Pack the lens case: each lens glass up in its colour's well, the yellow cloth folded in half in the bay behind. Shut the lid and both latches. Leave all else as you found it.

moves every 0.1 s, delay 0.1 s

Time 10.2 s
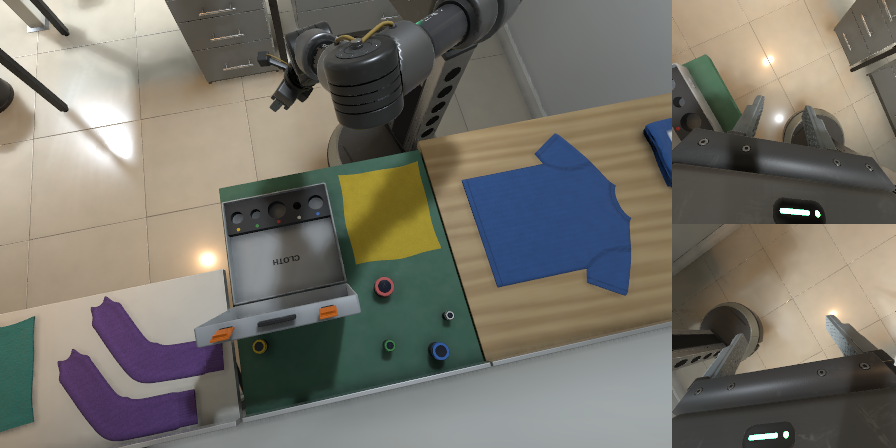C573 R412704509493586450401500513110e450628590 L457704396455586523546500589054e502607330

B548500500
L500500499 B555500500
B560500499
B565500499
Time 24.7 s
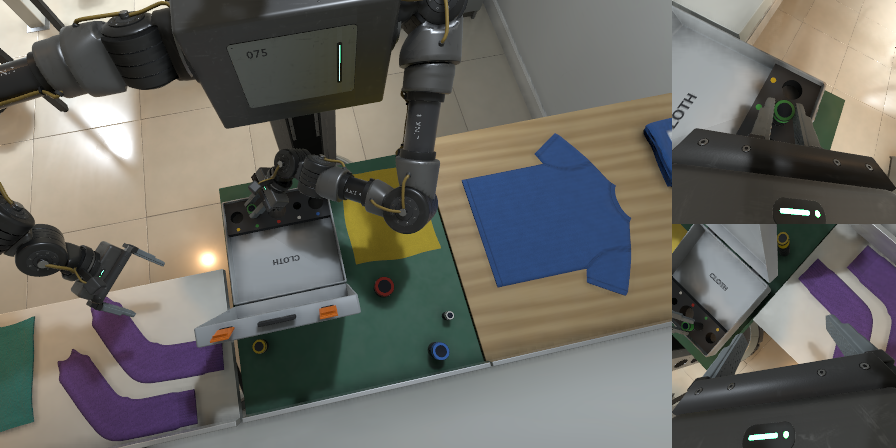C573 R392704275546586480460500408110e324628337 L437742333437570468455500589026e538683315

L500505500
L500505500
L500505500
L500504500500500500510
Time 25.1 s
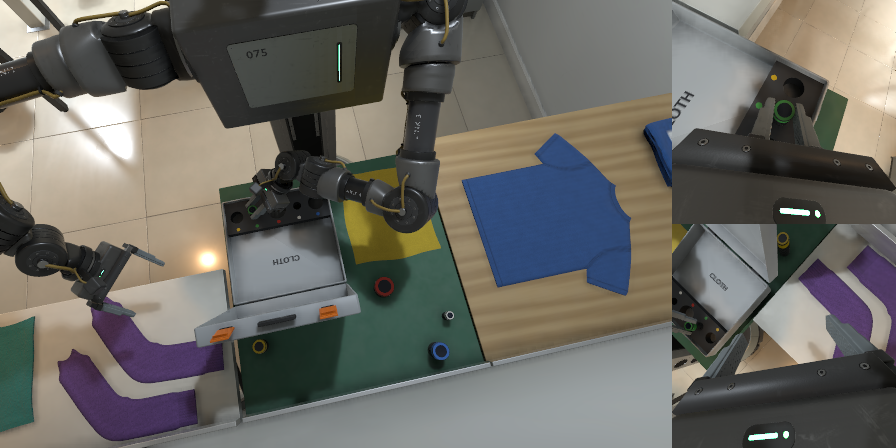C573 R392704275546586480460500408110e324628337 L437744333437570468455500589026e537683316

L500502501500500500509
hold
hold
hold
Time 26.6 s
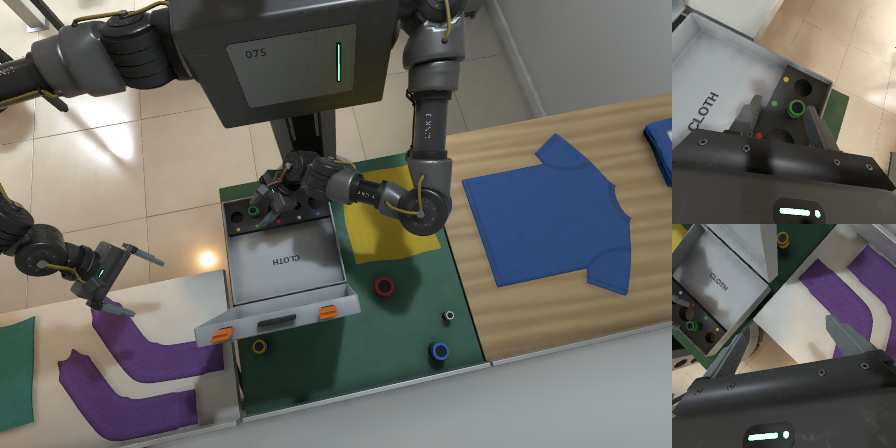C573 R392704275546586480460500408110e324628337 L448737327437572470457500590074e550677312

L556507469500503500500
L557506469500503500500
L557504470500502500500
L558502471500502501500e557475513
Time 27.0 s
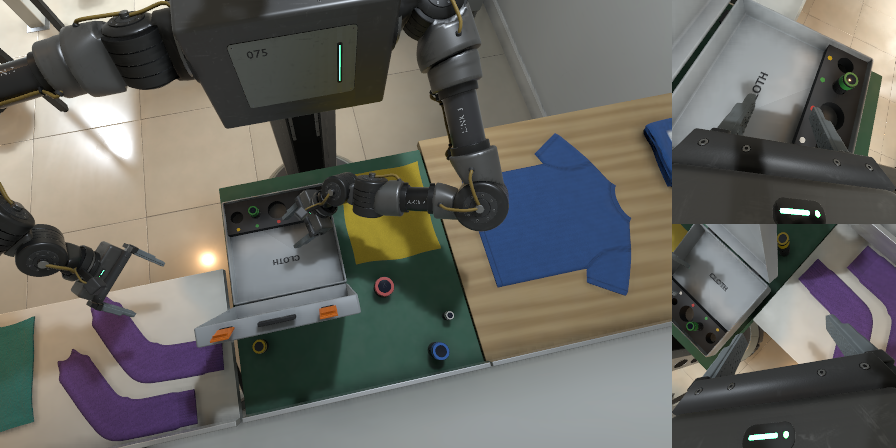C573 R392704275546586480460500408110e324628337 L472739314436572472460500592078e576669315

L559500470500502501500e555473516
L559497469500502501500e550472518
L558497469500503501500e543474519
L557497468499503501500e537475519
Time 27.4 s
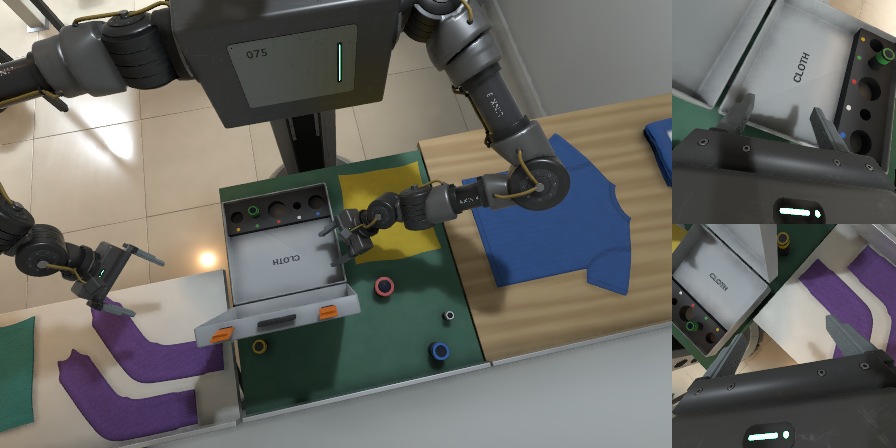C573 R392704275546586480460500408110e324628337 L497739301434571474464500593078e598657322

L555497465500503501500e529476516
L552498464500502500500e521479512
L546499466500502500500
L537499472
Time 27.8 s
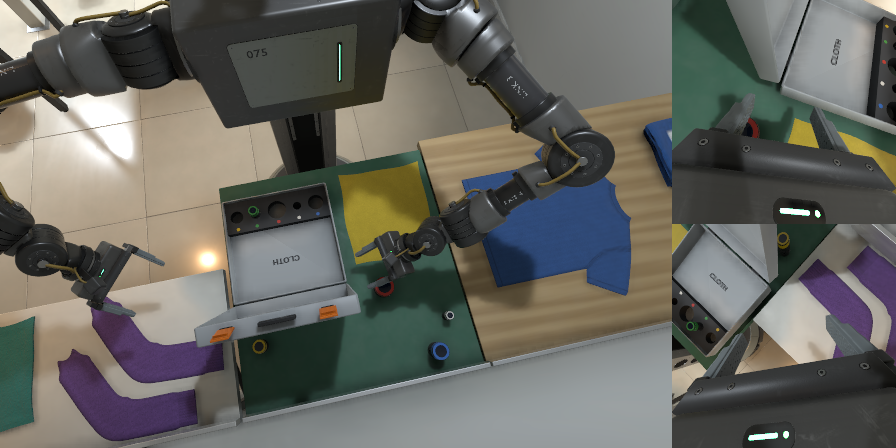C573 R392704275546586480460500408110e324628337 L519738287433570477467500594078e608649328

L527498479
L517499487
L508500494
hold
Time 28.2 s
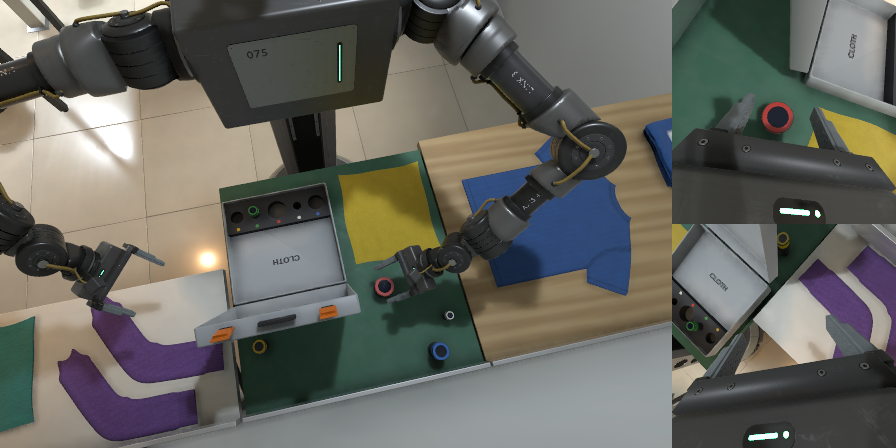C573 R392704275546586480460500408110e324628337 L528737281433570477468500595078e610647330

hold
hold
hold
L500505500
L500510500
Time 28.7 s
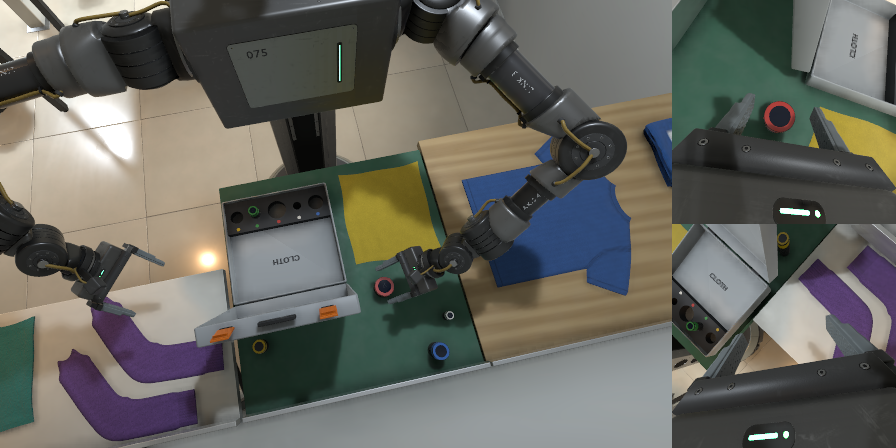C573 R392704275546586480460500408110e324628337 L528738280433570477467500595078e609647329

L500517500
L500522499
L500520499
L500514500
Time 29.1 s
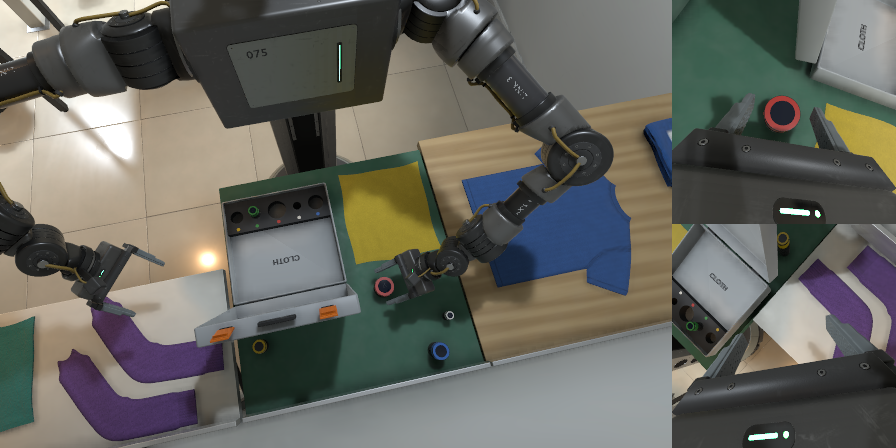C573 R392704275546586480460500408110e324628337 L528746280433570477468500595078e607653329

hold
hold
L500500500
L500500500500499500465
L500500500
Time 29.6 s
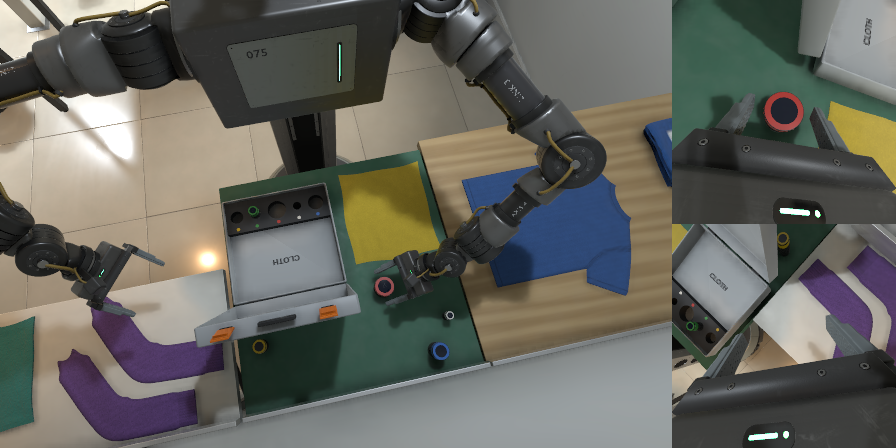C573 R392704275546586480460500408110e324628337 L528748280433570477467500595078e606654329

L500500500500500500500
hold
hold
hold
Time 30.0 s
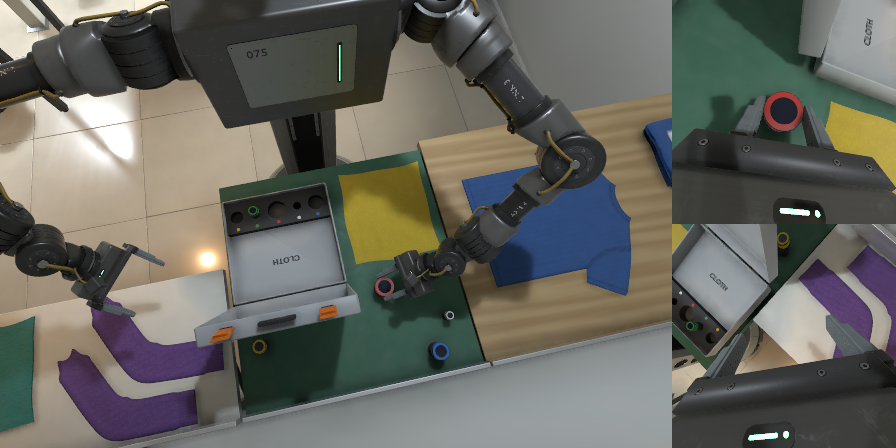C573 R392704275546586480460500408110e324628337 L528748280433570476467500594051e606654329

L501496500
L501490500500500500492
L499483500
L498478501
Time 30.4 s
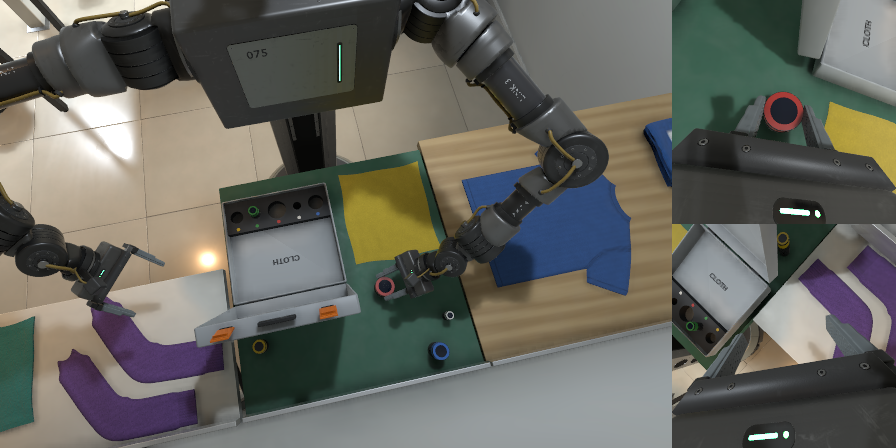C573 R392704275546586480460500408110e324628337 L528745280433570476467500594051e608652329

L492477506
L481482514500501500500e500487496
L469487522500502500500e494493492
L461490527500502500500
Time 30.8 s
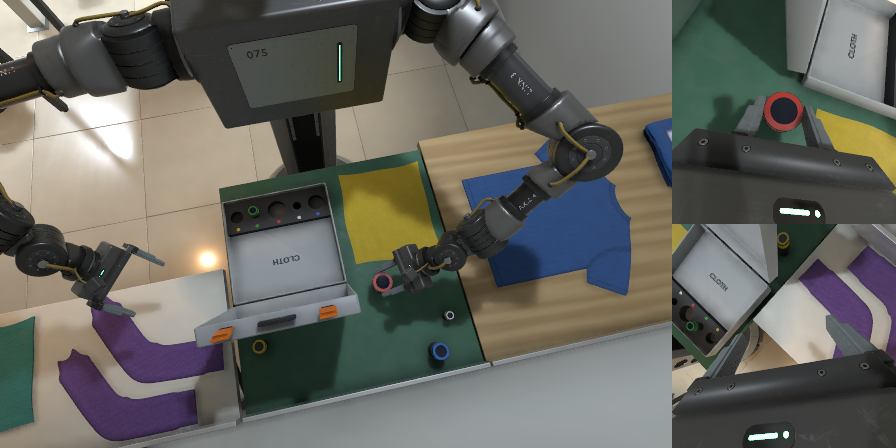C573 R392704275546586480460500408110e324628337 L523737284433571477468500595051e608647328

L457493531
L458495532500501500500
L457496532500502501500
L458496531
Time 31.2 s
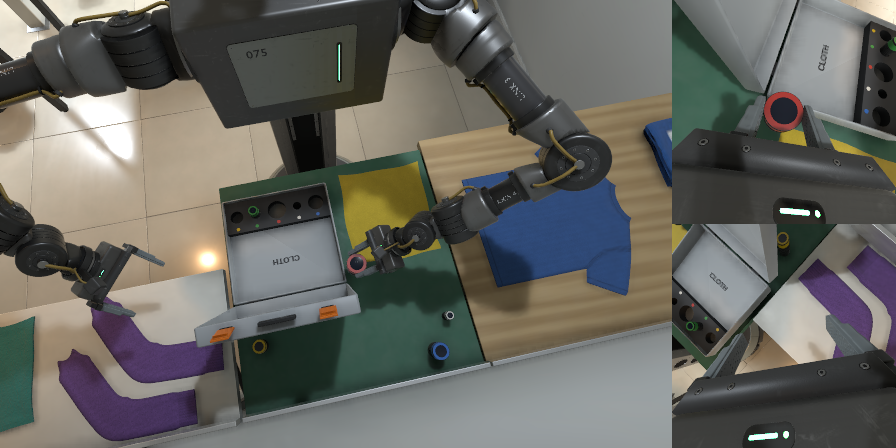C573 R392704275546586480460500408110e324628337 L504734297433571478470501595051e601651323

L458497532
L459497532e470516485
L458496533
L458496533
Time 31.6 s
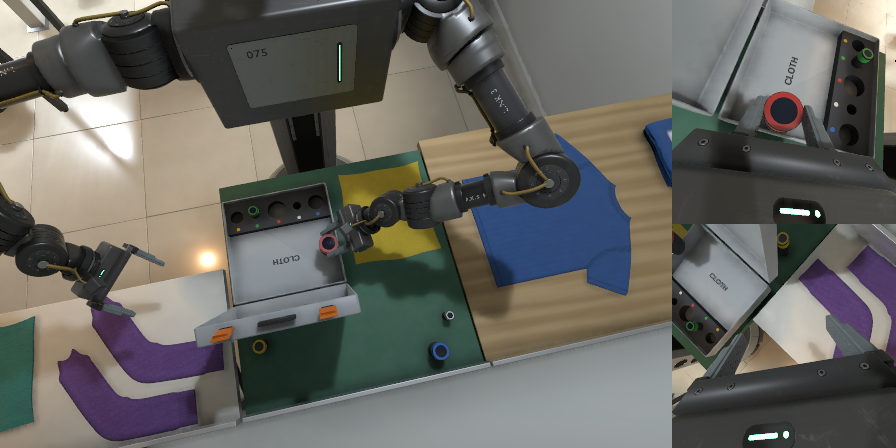C573 R392704275546587480460500408110e324628337 L486733310432570479470500595051e590658317

L459495533
L459494534500499500500
L459494534e450517488
L460495533500498500500
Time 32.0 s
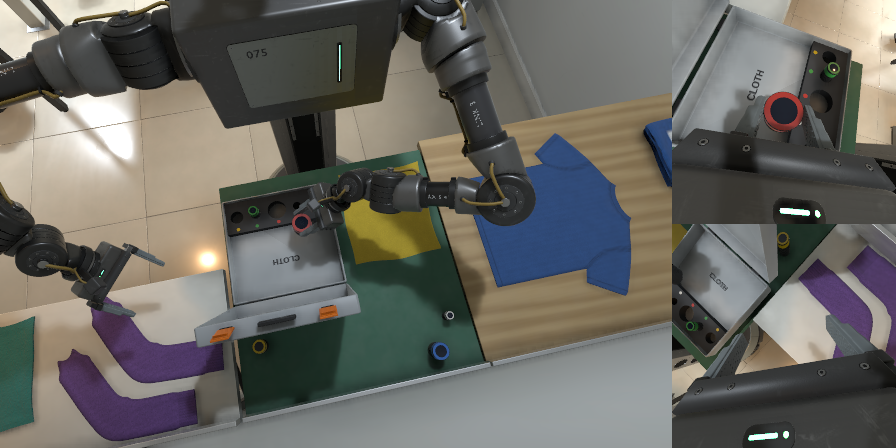C573 R392704275546587480460500408110e324628337 L468731324432570478469500595051e571667312

L463498530
L470501524500499500500
L480507517500499500500
L491514509
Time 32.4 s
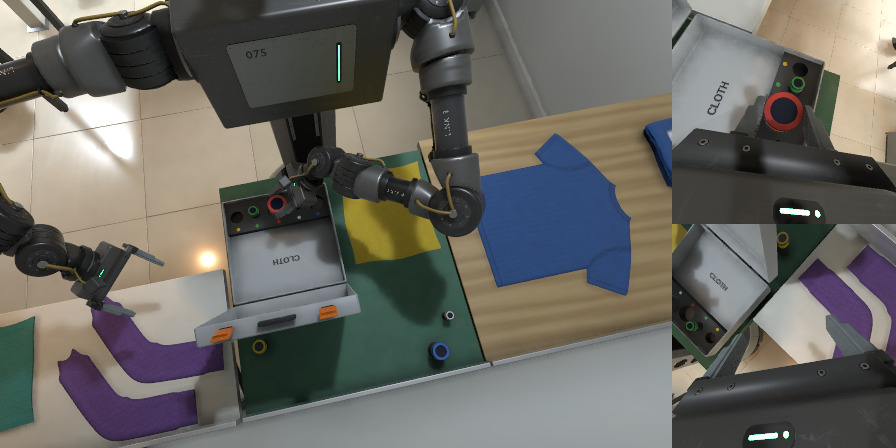C573 R392704275546586480460500408110e324628337 L453731335433570477468500595051e554674311

L498517502
L501516500
L502512500
hold
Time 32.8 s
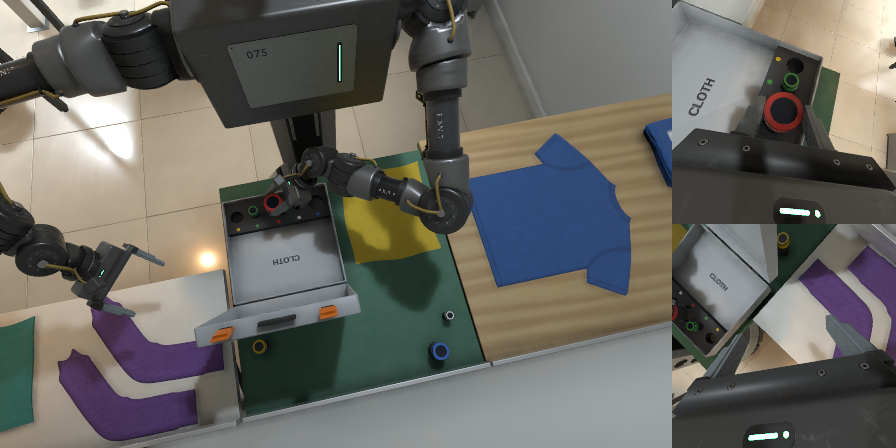C573 R392704275546586480460500408110e324628337 L452738336433570477467500594051e556681315

hold
hold
L501500500
L502501501
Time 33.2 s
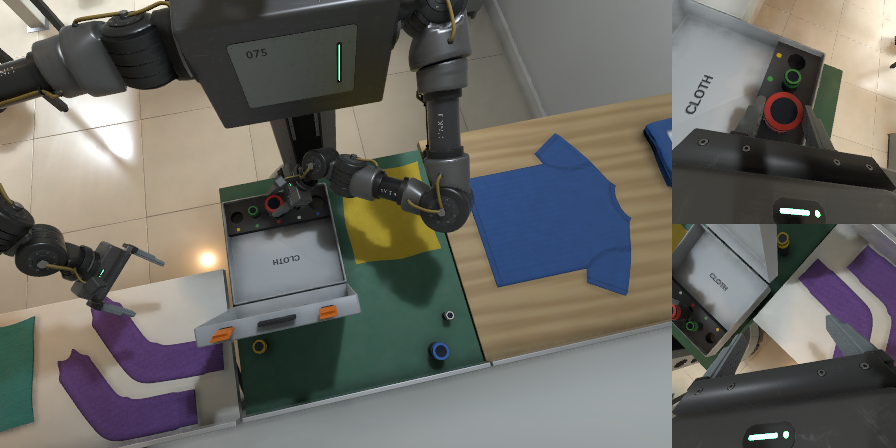C573 R392704275546586480460500408110e324628337 L452739337433570476467500594051e557681316

L503501502
hold
L500501500
L500503500
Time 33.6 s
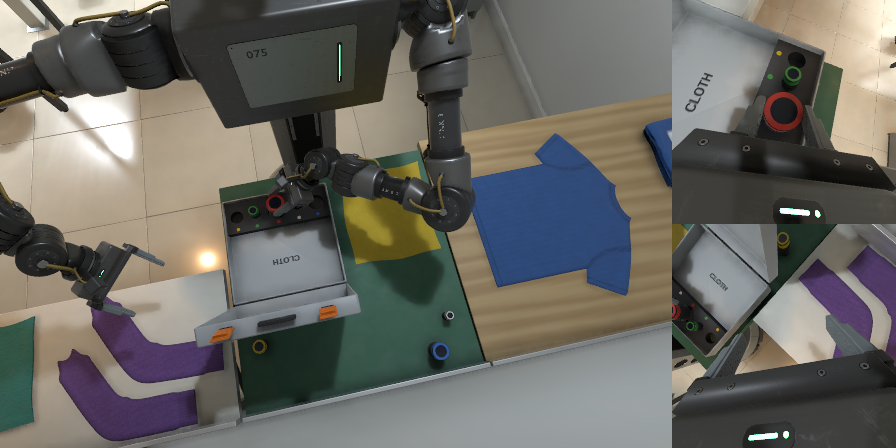C573 R392704275546586480460500408110e324628337 L453739337433570476467500594051e557682316

L500504500
L501505500
L501505500e498500500
L500500500e500500500
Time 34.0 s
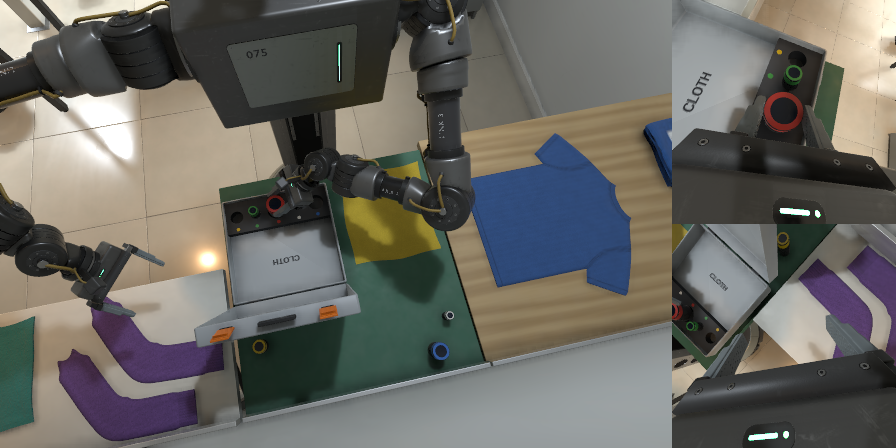C573 R392704275546586480460500408110e324628337 L453741337433570476467500594051e558683317

L501499500
hold
hold
hold
hold
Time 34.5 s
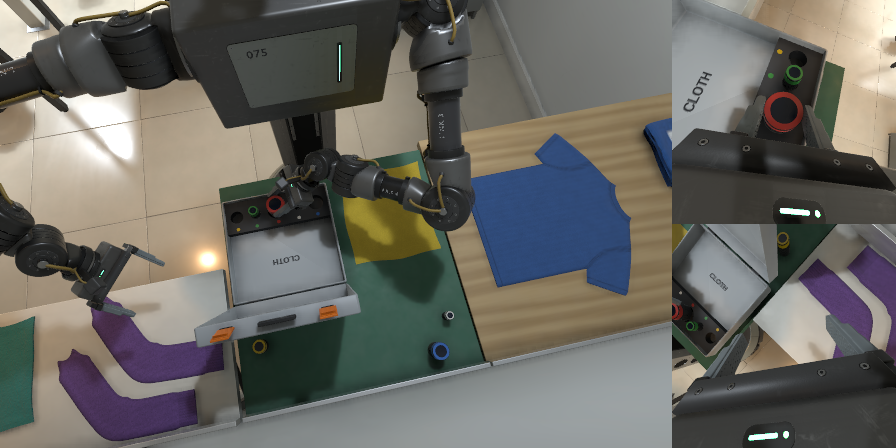C573 R392704275546586480460500408110e324628337 L453740337433570476467500594051e558683317

L501496501
L501493501501500499500
hold
L500498500
hold
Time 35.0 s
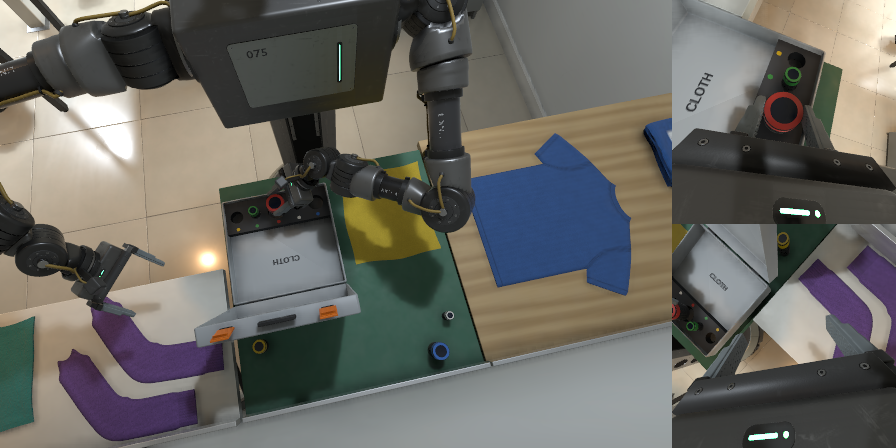C573 R392704275546586480460500408110e324628337 L453739337434571477467500594051e557681315

hold
L499500500499500502500
L496500499499500504500
L497500498498500505500
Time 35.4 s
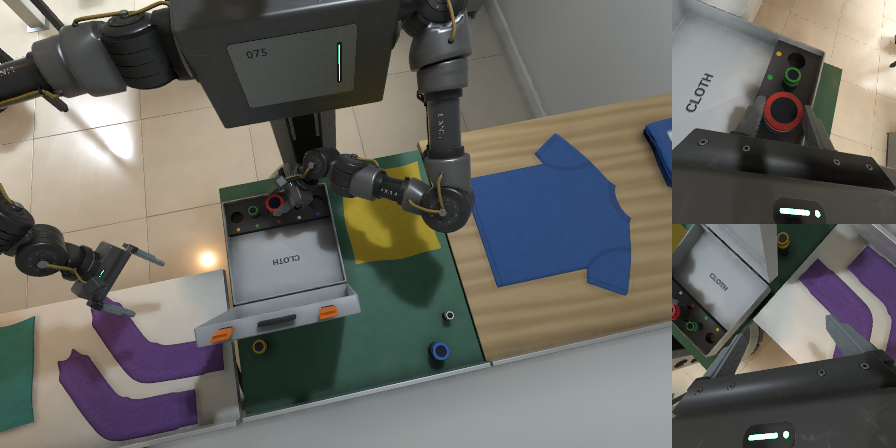C573 R392704275546586480460500408110e324628337 L453739337433570477467500594051e558683317

L499500499
L500501500
L500503500
L500505500
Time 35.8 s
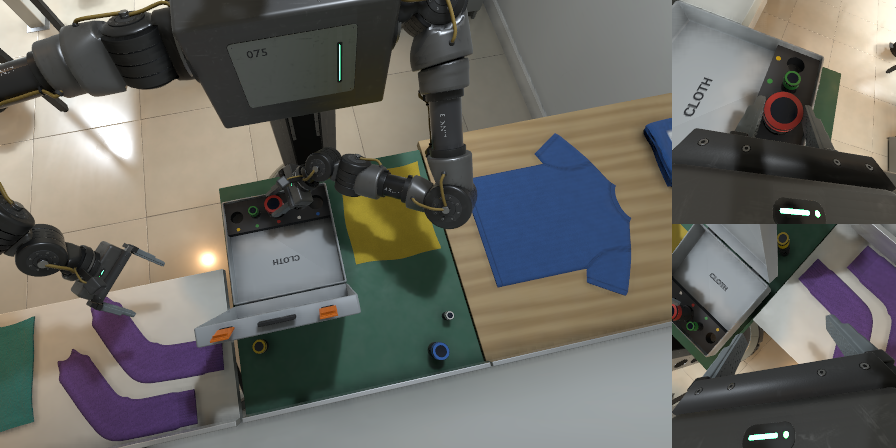C573 R392704275546586480460500408110e324628337 L452739336430567476467500595051e560685319

L500505500
L501504500
L501505500
L500506500
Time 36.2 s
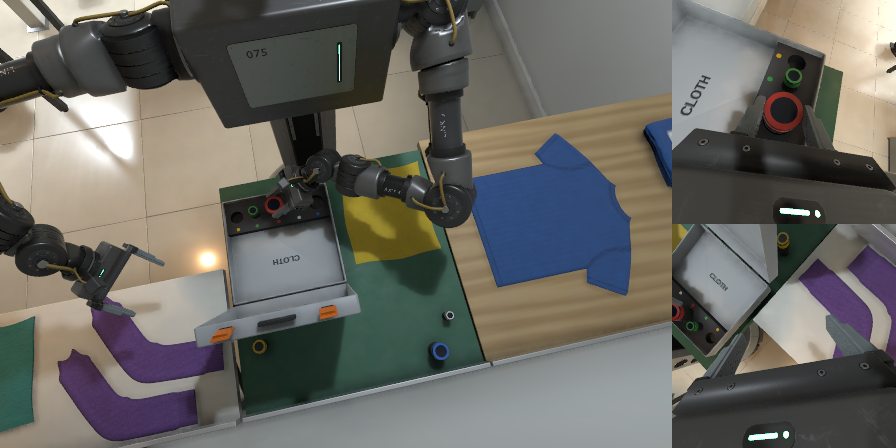C573 R392704275546586480460500408110e324628337 L452741336430567476467500594051e560687321

L499505501
L500504500
L500504500
L500505500
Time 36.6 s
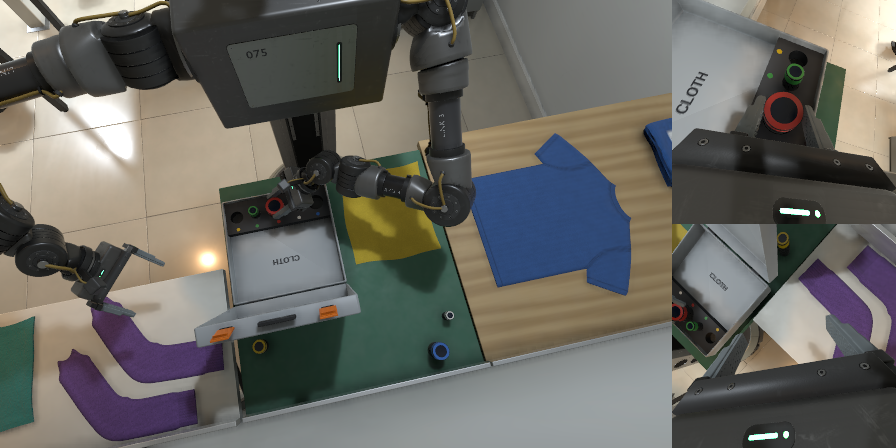C573 R392704275546586480460500408110e324628337 L452744336430567476467500594051e560688322

L500505500
L500504500500500500510
L500501500500500500508
L500500500
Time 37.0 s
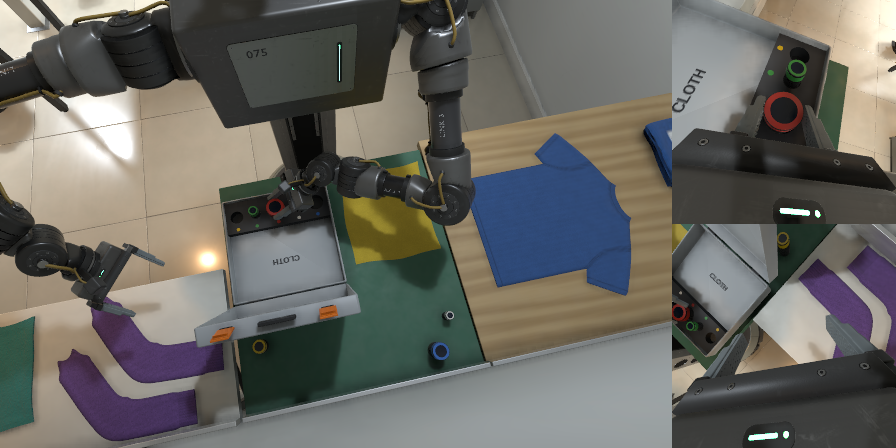C573 R392704275546586480460500408110e324628337 L452746336430567476467500594060e560689322

hold
hold
hold
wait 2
L500493500
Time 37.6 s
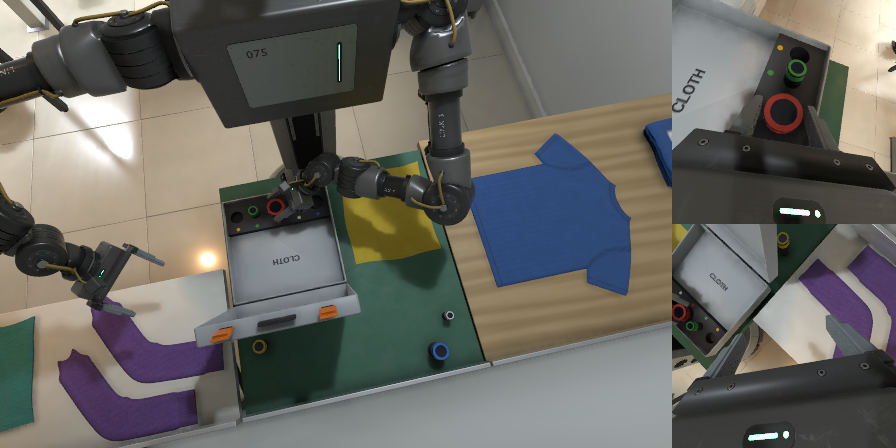C573 R392704275546586480460500408110e324628337 L452746336430567476467500594059e560689322

L500486500
L501482500
L504483498500500500489
L512487492e509482489
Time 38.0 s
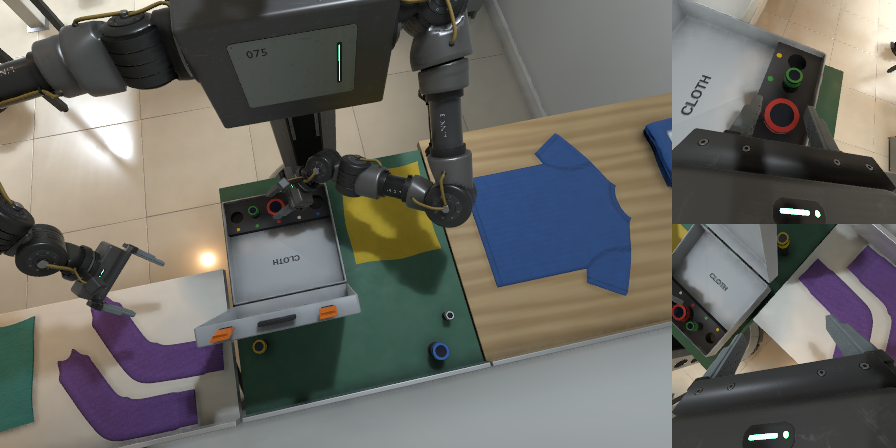C573 R392704275546586480460500408110e324628337 L452739336430567476467500594055e561685319

L523493484e522478490
L536497475500501500500e539475495
L548501468500502500500
L555503463500502500500
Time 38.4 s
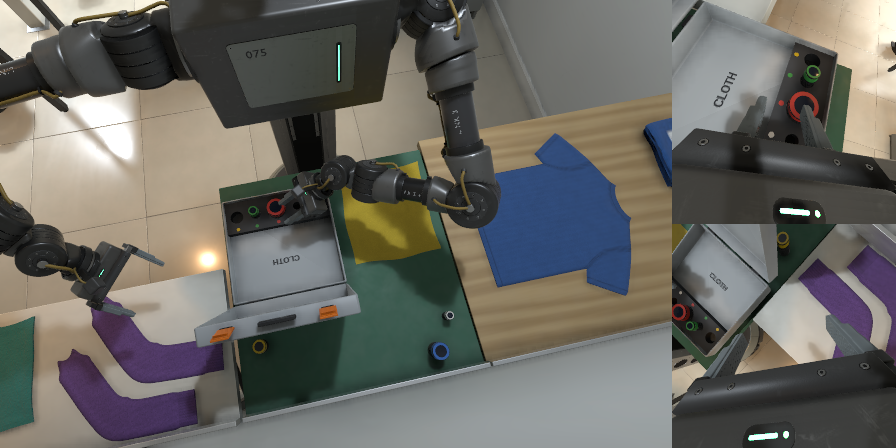C573 R392704275546586480460500408110e324628337 L467737326430567476468500595048e576675318

L558504461500502500500
L556503462
L556503462501501500500e545476520
L558502461501501499500
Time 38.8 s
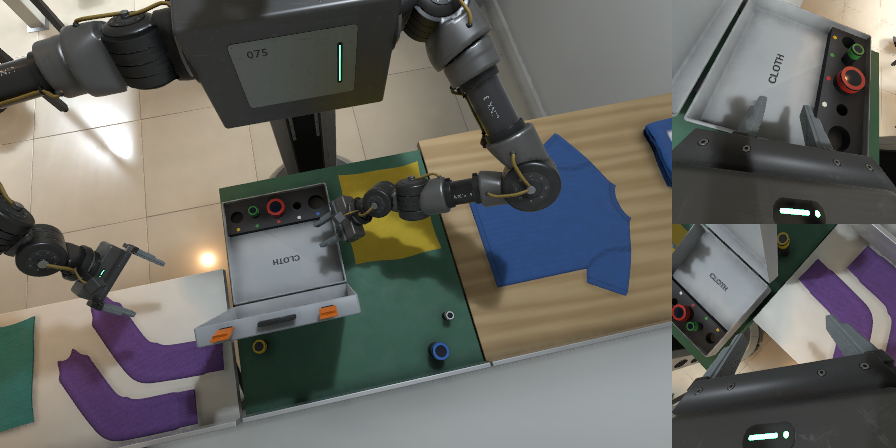C573 R392704275546586480460500408110e324628337 L491739310429567478470500596048e597662324

L558501462
L558501461
L558501462500500499500
L559499462
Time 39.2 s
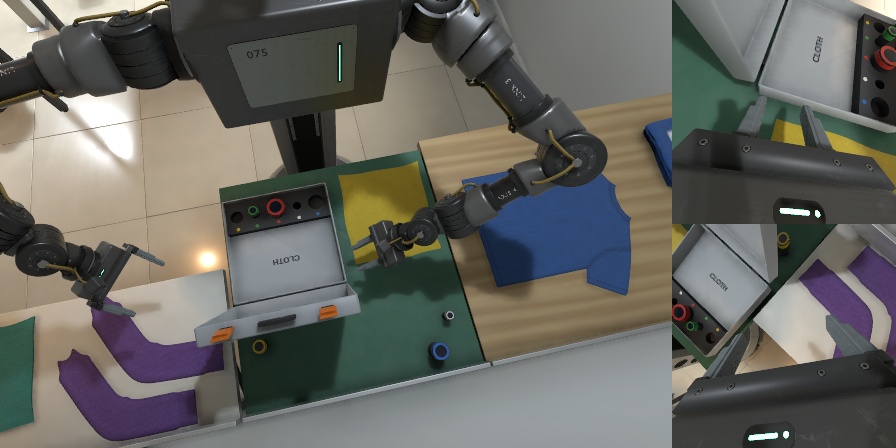C573 R392704275546586480460500408110e324628337 L517739294430568479471500596048e610653331

L559499462500499499500
L558499463e508484504
L558498462500499499500e504487501
L558498463500499498500
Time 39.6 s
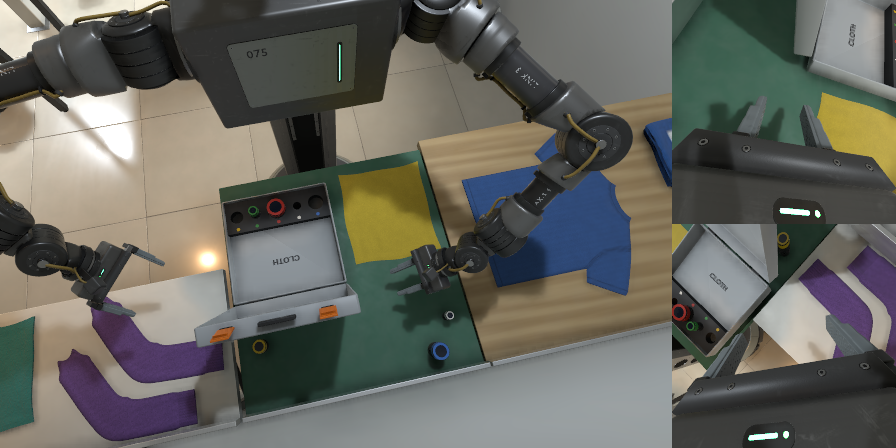C573 R392704275546586480460500408110e324628337 L542738278431569478470500595048e614646334

L558499464501498498500
L552499468
L545498472500498499500
L531499480
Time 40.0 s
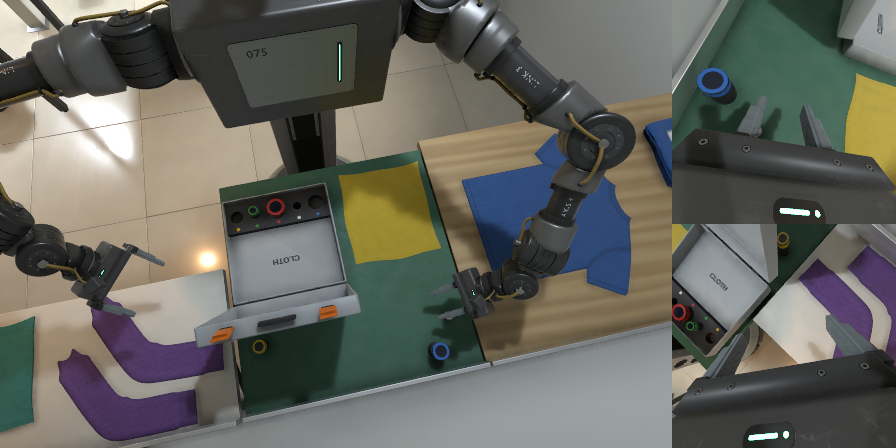C573 R392704275546586480460500408110e324628337 L565738265432570477468500595048e612646332

L518499488500499499500
L508500494
hold
L500500500
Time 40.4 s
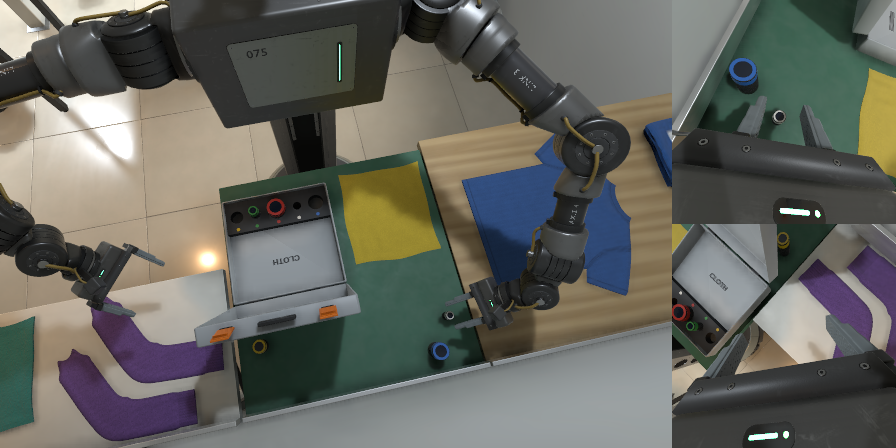C573 R392704275546586480460500408110e324628337 L570738261433571477467500594048e611646331

hold
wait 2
L500505500
L500510501
L500518501
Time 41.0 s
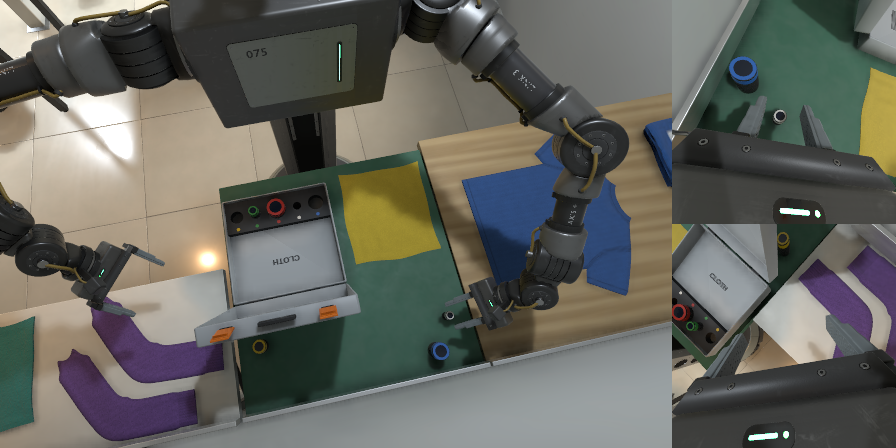C573 R392704275546586480460500408110e324628337 L570740262433571477467500594048e610648331

L500522500
L500520500
L500513500
L500506500
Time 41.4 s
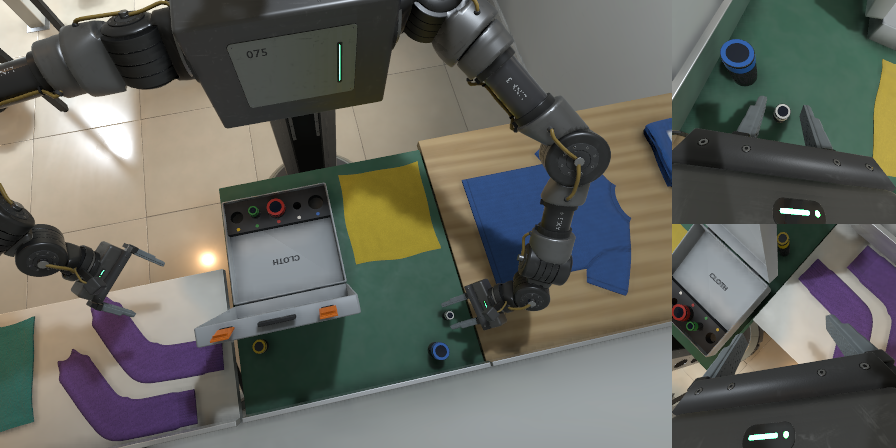C573 R392704275546586480460500408110e324628337 L570747261433571477467500594048e607654330

hold
hold
L500500500500500500465
L500500500
hold
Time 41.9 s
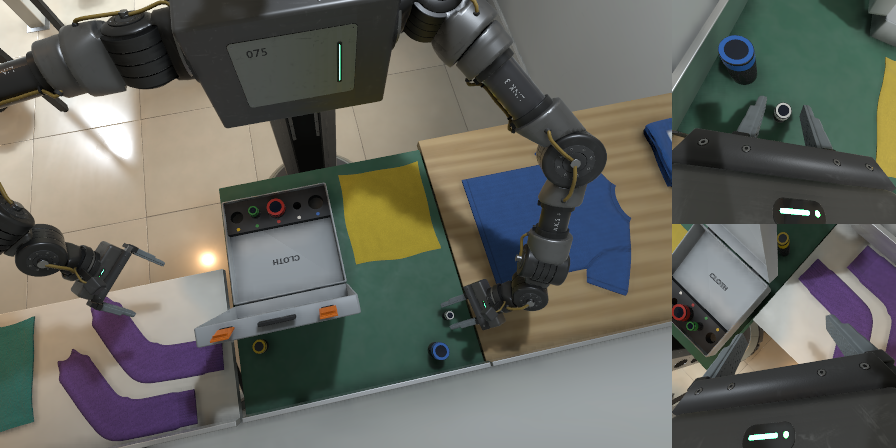C573 R392704275546586480460500408110e324628337 L570748261433571477467500594047e607655329

hold
hold
hold
L500499500
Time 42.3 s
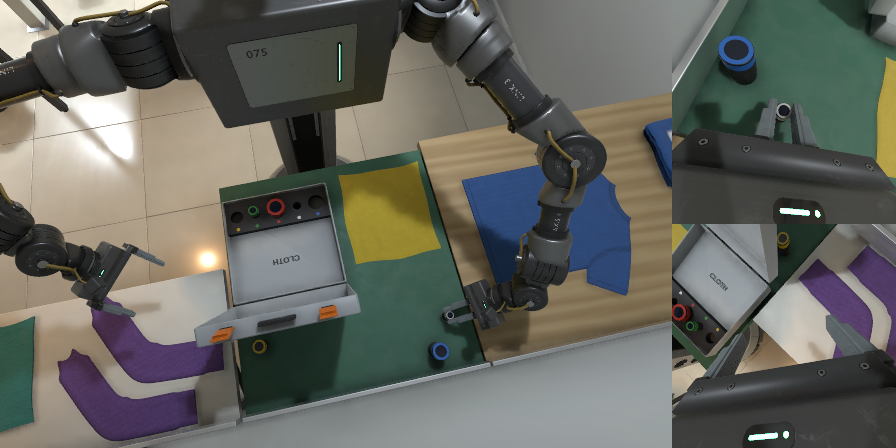C573 R392704275546586480460500408110e324628337 L570748261433571477467500594020e607654330

L500493500
L500485500
L499479501
L495477504
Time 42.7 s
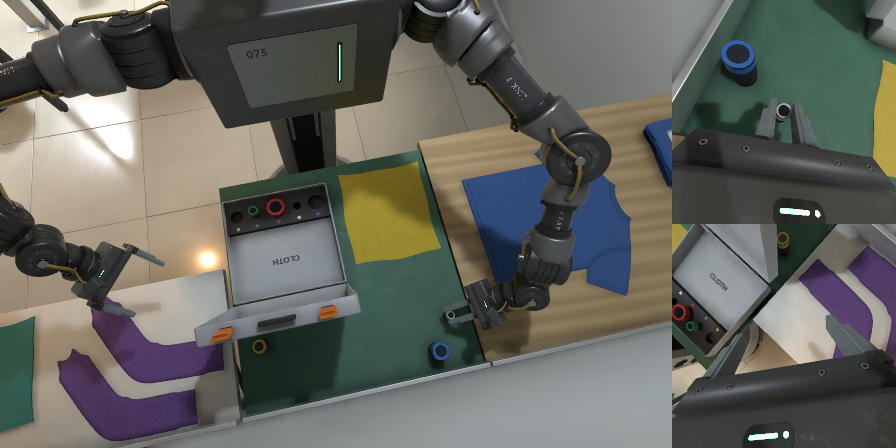C573 R392704275546586480460500408110e324628337 L570744261433571477467500594020e609650330

L484482513
L470487522
L461491529
L457493533
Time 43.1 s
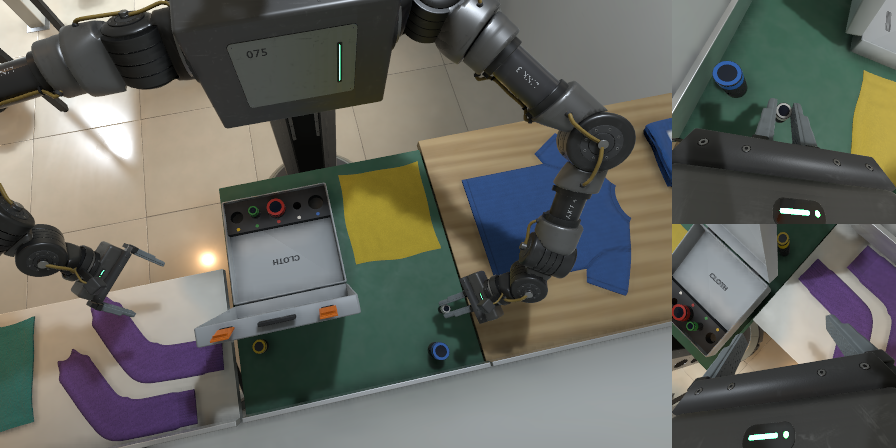C573 R392704275546586480460500408110e324628337 L561737268433571477467500594020e615644335

L454495534500501500500
L454496534e502498502
L454497534
L455498534
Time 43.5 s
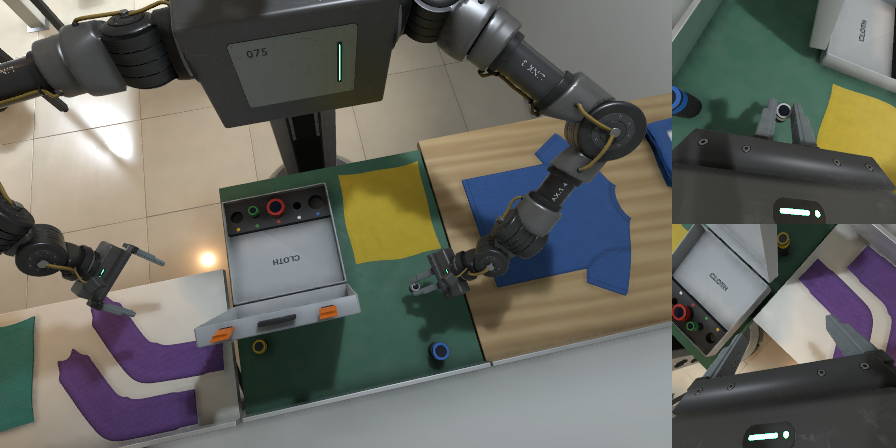C573 R392704275546586480460500408110e324628337 L541735282434571477467500595020e616643337

L455499534500501501500
L454499535
L455499535
L455498535500501500500e485512486
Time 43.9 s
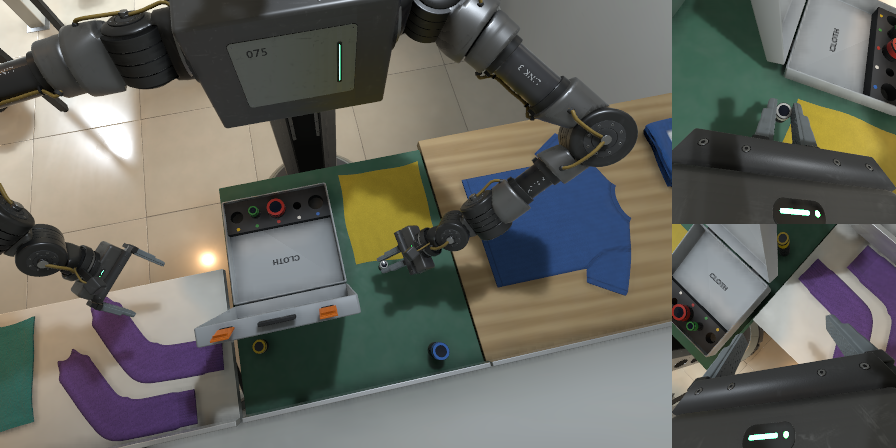C573 R392704275546586480460500408110e324628337 L522735297433571477468500595020e613649334

L456498535
L455497535
L455496536
L456495535
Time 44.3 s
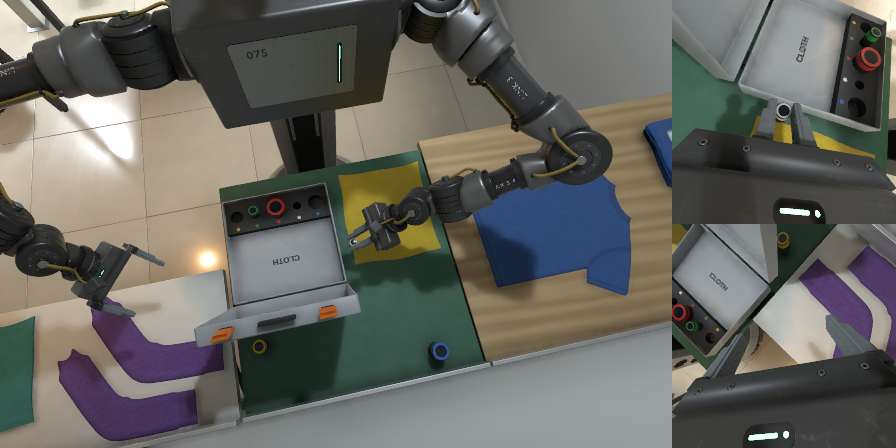C573 R392704275546586480460500408110e324628337 L502734311433571478469500595020e604657328

L457495536
L456495537e461525483
L456495537501499500500e455526483
L458496535e453528487
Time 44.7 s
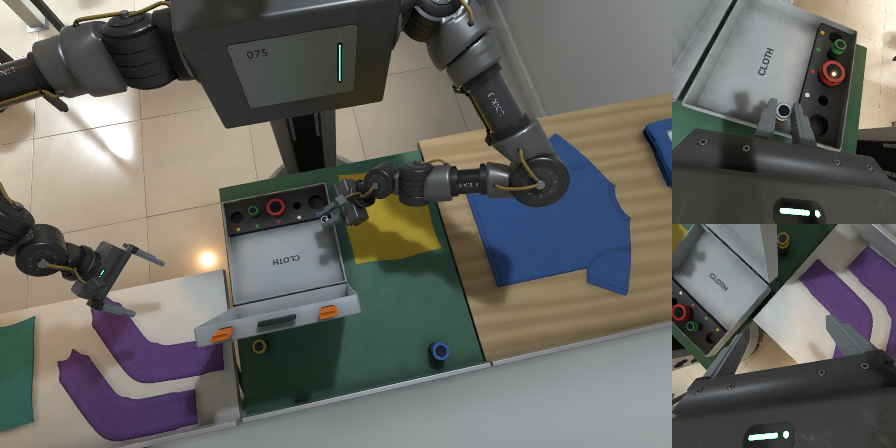C573 R392704275546586480460500408110e324628337 L483731326433571478469500595020e588667320

L462498532500499500500e456530493
L469501526e463528499
L481509516e481526508
L492516507e497523515
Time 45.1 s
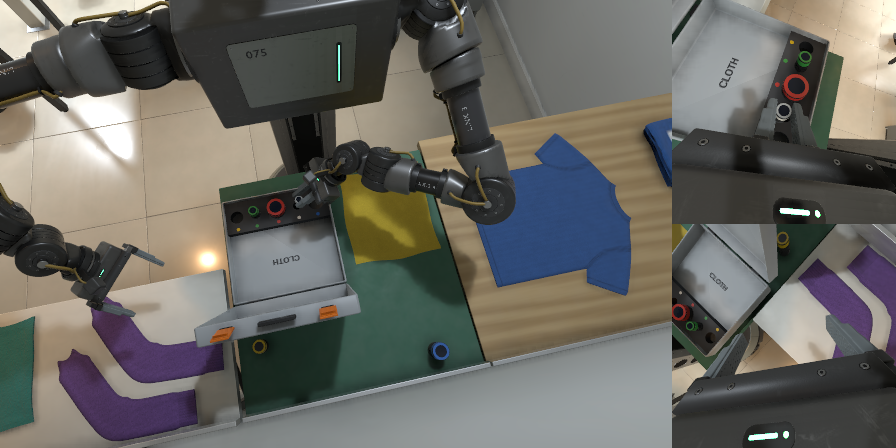C573 R392704275546586480460500408110e324628337 L468732339433571477467500595020e573679319

L499517502e505519517
L501515501e506515514
L500509500e504508508
Le502503503
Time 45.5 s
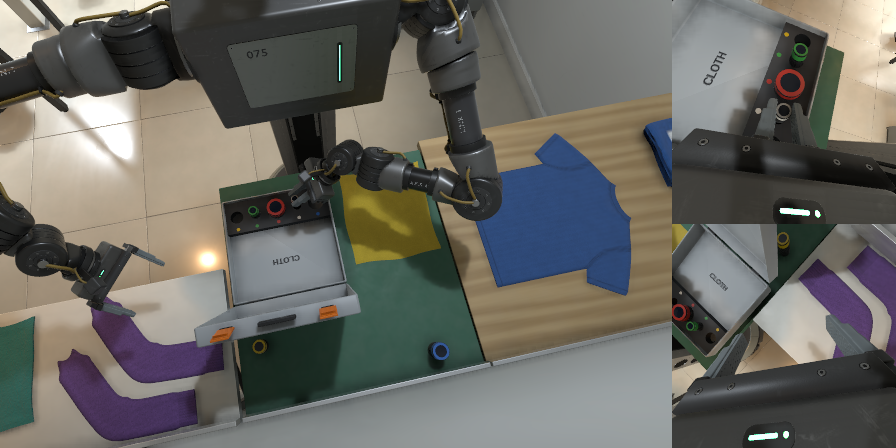C573 R392704275546586480460500408110e324628337 L467738340433571477467500595020e575686325

L500500500
hold
hold
hold
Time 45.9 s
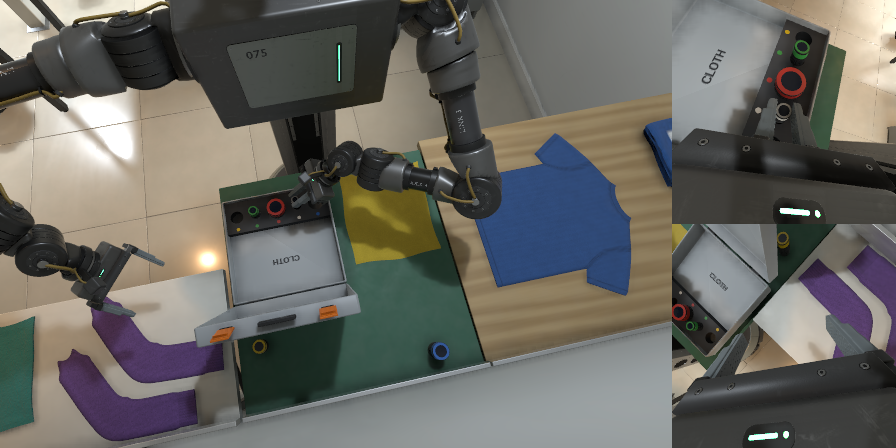C573 R392704275546586480460500408110e324628337 L467739340433571477467500595020e575686325

L500502500
L500505500
L500506500500500501500
L500505500
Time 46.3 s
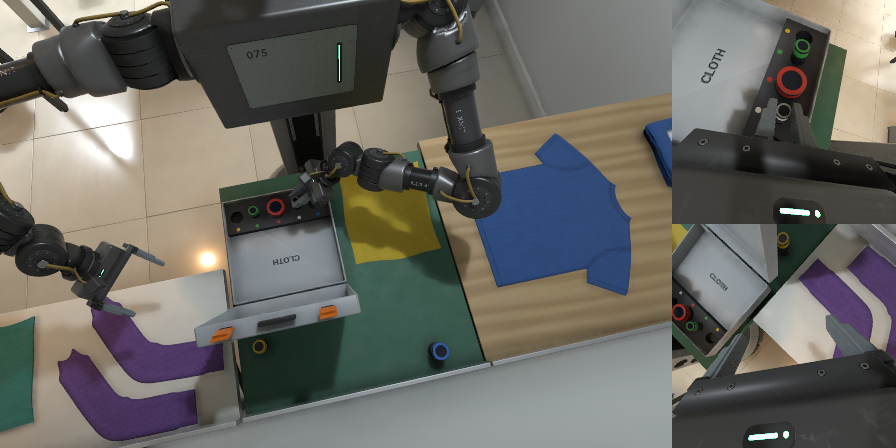C573 R392704275546586480460500408110e324628337 L467740340433571477467500595020e576687327

L501505500
L501505500
L500505501
L500505500
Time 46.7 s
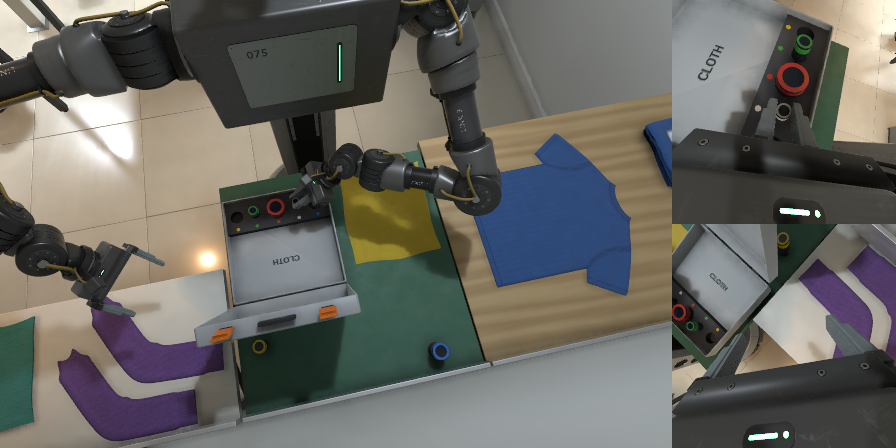C573 R392704275546586480460500408110e324628337 L467742340433570477467500595020e576689329

L500505500e499501501
L501505500e499501501
L500505500e500502502
L500505500500500500510
